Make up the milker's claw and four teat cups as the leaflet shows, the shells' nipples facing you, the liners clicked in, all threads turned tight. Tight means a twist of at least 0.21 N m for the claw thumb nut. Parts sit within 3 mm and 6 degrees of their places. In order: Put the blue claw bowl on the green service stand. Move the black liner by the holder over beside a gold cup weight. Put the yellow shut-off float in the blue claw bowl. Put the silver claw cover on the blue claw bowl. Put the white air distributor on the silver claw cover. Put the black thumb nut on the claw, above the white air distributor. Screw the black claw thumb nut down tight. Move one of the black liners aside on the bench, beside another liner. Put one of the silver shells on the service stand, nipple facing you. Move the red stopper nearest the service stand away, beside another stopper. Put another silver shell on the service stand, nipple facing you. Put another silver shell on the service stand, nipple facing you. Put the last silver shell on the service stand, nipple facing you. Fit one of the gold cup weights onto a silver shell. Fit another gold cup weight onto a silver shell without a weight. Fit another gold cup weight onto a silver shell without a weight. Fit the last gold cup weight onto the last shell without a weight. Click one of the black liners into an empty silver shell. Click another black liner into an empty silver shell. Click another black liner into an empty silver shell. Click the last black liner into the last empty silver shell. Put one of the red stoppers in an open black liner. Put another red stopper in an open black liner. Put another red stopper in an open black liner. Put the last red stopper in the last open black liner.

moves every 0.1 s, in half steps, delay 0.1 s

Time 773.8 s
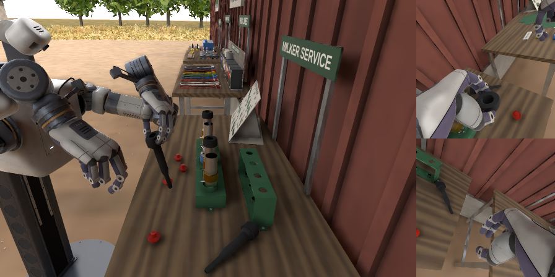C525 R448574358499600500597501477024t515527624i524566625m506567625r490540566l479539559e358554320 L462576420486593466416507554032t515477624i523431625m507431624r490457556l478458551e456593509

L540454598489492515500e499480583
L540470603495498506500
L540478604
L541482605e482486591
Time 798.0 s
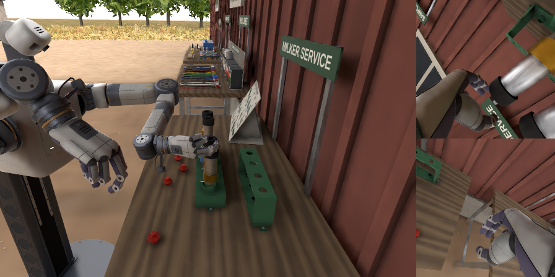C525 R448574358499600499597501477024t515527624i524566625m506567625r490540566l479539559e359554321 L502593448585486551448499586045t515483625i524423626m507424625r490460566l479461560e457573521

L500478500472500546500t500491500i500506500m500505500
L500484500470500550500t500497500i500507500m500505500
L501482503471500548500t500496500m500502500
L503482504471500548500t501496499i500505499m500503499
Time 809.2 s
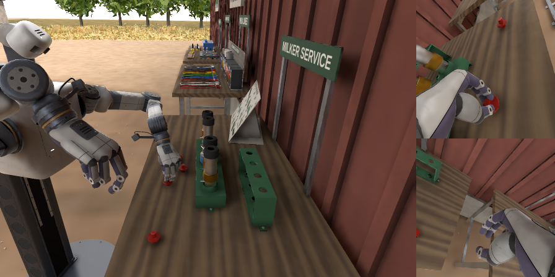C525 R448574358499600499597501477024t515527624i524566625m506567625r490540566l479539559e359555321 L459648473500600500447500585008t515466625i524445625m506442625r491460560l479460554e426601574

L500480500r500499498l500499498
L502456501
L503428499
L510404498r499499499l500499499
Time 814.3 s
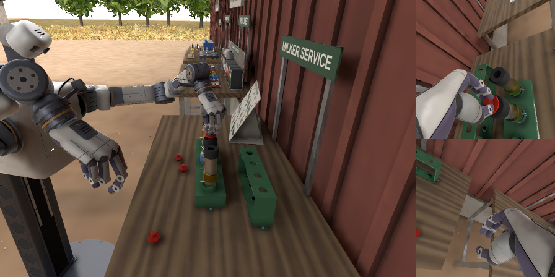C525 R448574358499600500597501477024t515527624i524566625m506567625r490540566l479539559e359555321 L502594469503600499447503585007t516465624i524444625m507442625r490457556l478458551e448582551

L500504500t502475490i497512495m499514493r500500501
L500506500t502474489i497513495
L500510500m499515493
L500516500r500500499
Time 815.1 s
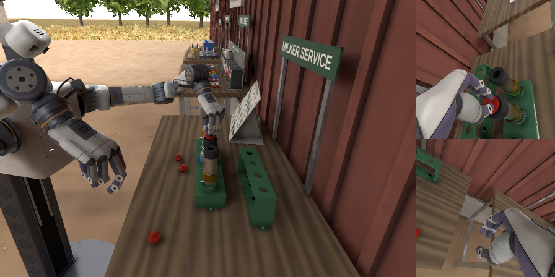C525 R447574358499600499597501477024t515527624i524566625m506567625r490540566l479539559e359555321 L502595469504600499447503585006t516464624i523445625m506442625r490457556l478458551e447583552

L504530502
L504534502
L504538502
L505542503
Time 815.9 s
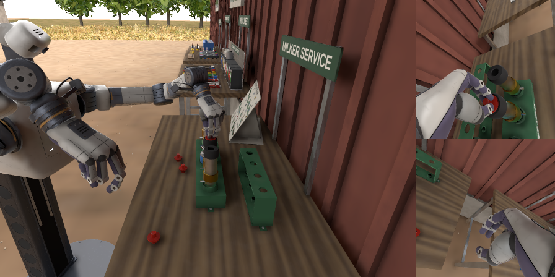C525 R447574358499600499597501477024t515527624i524566625m506567625r490540566l479539559e359555321 L502597469505600498447505585005t515464624i523446625m506442625r490457556l478458551e447584553

hold
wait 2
L503536499
L503528499
L503514499
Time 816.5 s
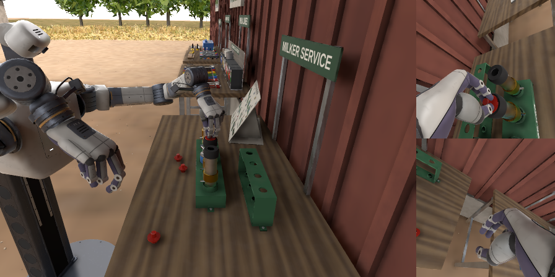C525 R447574358499600499597501477024t515527624i524566625m506567625r490540566l479539559e359555321 L502597469505600498447505585005t515464623i523446625m506442625r490457556l478458551e447585553

L503502499t502480492i498509496m499511495e504488497
L503498499t501493498i499503499m500504499
L502496501t500501500i500499500m500499500
L500494500t500503500i500497500m500497500
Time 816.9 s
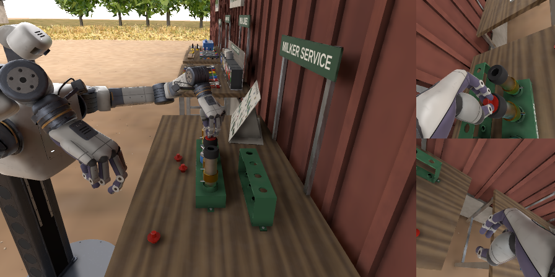C525 R448574358499600500597501477024t515527624i524566625m506567625r490540566l479539559e359556321 L502597469503600499447503585006t515465624i523445625m506442625r490457556l478458551e447583552

L500494500t500504500i500495500m500495500
Lt500508500i500489500m500492500r500502504l500502504
Li500489499r500501504l500501503
Lt500503500i500493500m500497500r500502507l501502506
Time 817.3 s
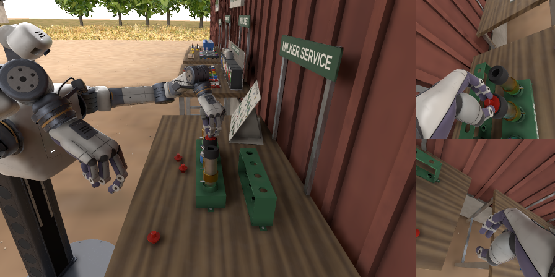C525 R448574358499600499597501477024t515527624i524566625m506567625r490540566l479539559e359556321 L502596469503600499447502585017t515470624i523439625m506436626r490458556l478459551e447582552

Li500499500l500501503
Lr500500504l500500502
Lr500500502l500500502
Lr500500502
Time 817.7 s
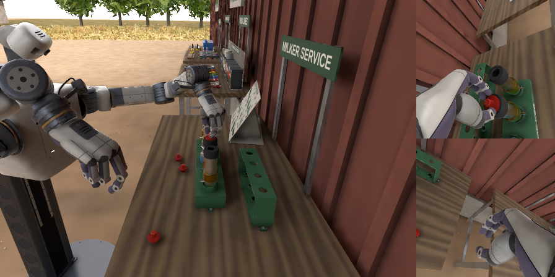C525 R448574358499600499597501477024t515527624i524566625m506567625r490540566l479539559e359556321 L502596469503600499447502585025t516473624i523433625m506433626r490459564l478460556e447582552

Re496490498 L500494500e499488502
L500482500r500500502l500500502
L496462505t499502500i500498500m500498500
L488444512
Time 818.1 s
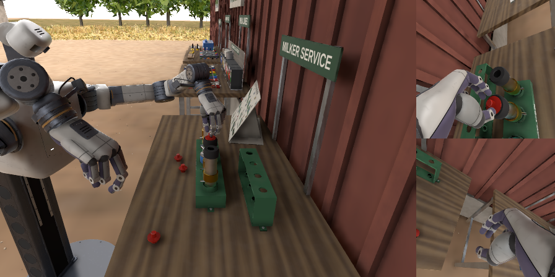C525 R448574358499600499597501477024t515527624i524566625m506567625r490540566l479539559e359554321 L502593470503600499447502585025t515473624i523433625m506433625r490459566l478461559e447580552

L470454530l501500500
L446492554501500503500
L430528574
L425544580
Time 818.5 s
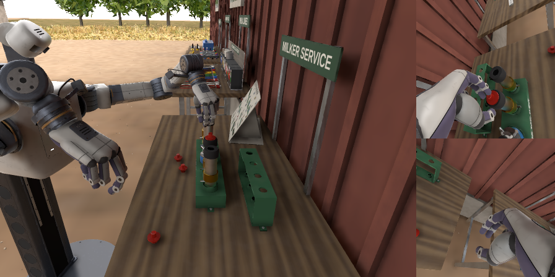C525 R448574357499600500597501477024t515527624i524566625m506567625r490540566l479539559e359555321 L495588477503600500447502585028t515475624i523432625m506431626r490459566l479461559e444578557

L430558574
L438574562501500503500
L450590550500500504500e426514565
L463602538e431510554
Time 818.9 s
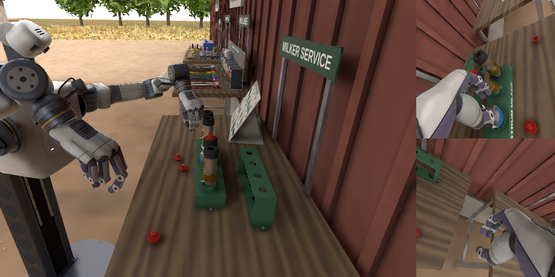C525 R448574358499600500597501477024t515527624i524566625m506567625r490540566l479539559e359555321 L481601491502600500447501585028t515475624i523432625m506431626r490459566l479461559e430583574

L473610529
L477612525
L480608519501500503500
L484598515
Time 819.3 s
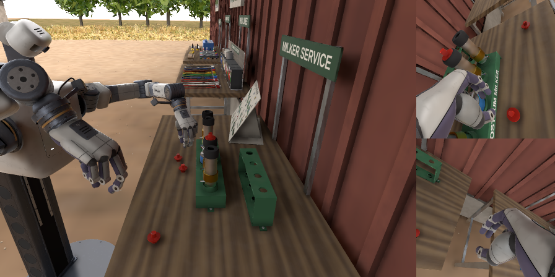C525 R448574358499600500597501477024t515527624i524566625m506567625r490540566l479539559e359554321 L475623497501600500447501585028t515475624i523432625m506431626r490459566l479461559e417586584

L490580511
L496556505
L499532502
L500512500
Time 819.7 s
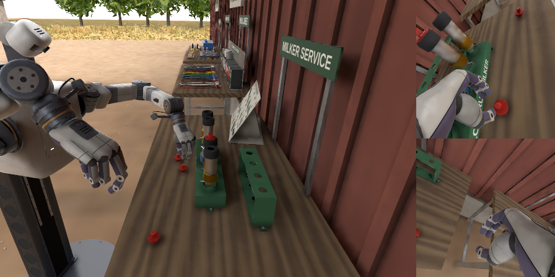C525 R448574358499600499597501477024t515527624i524566625m506567625r490540566l479539559e359554321 L473637499500600500447500585028t515475624i523432625m506431626r490459566l479461559e413588586

hold
hold
L500510500
L499524497
L499538497
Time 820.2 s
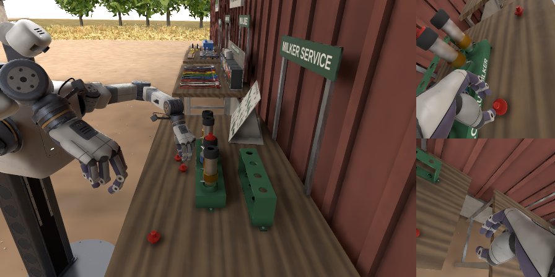C525 R448574358499600499597501477024t515527624i524566625m506567625r490540566l479539559e359554321 L473639499500600500447500585028t515475624i523432625m506431626r490459566l479461559e413588586

L498546499
L500540500
L500528500
L500514500
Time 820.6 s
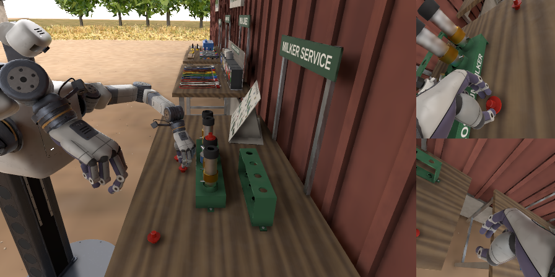C525 R448574358499600499597501477024t515527624i524566625m506567625r490540566l479539559e359554321 L473647499500600500447500585028t515475624i523432625m506431626r490459566l479461559e413590585

hold
hold
Lt500496500i500504500m500505500
hold
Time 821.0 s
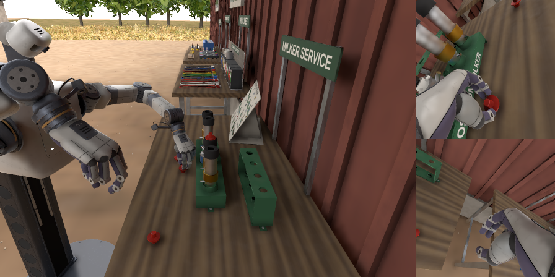C525 R448574358499600499597501477024t515527624i524566625m506567625r490540566l479539559e359554321 L473648499500600500447500585028t515475624i523432625m506431626r490459566l479461559e413591585

Lt500496500i500504500m500506499
Lt500497500i500504500m500506499
Lt500497500i500504500m500505500
Lt500497500i500505500m500504500
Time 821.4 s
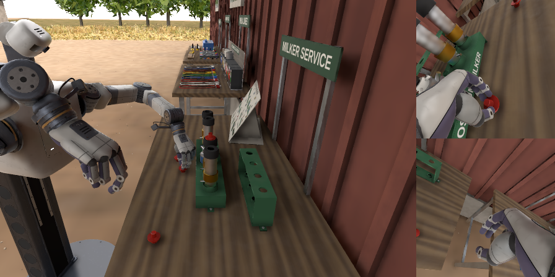C525 R448574358499600499597501477024t515527624i524566625m506567625r490540566l479539559e359554321 L473648499500600500447500585017t515470624i523437625m506439625r490459566l479461559e413591585

Lt500497500i500505500m500504500
Lt500497500i500505500m500505500
Lt500501500i500505500m501500500
Li500505500m500499500
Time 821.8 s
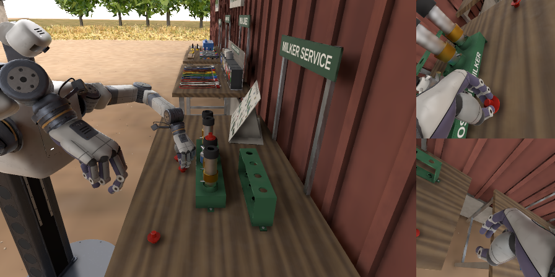C525 R448574358499600499597501477024t515527624i524566625m506567625r490540566l479539559e359554321 L473648499500600500447500585011t515468624i524443626m506443626r490459566l479461559e413591585

Lt500498500i500501500m500502500
Lt501492499i499501499m500505499r500500499
Lt501489497i499502498m500506498r500500497l500500497
Lt501491498m500504498
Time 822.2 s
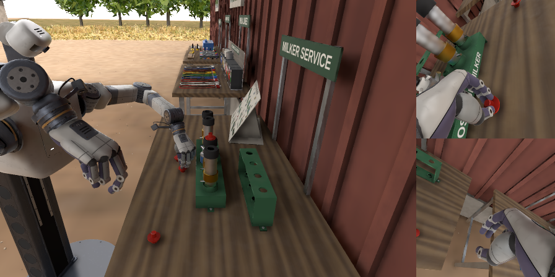C525 R448574358499600499597501477024t515527624i524566625m506567625r490540566l479539559e359554321 L473648499500600500447500585010t515468625i523444626m507443626r490459566l479461559e413591585

Lt501491497i499504498m499505497r500500497
Lt500490497m499506497r500500497l501500498
Ll501499498
Lr500500497l501499498
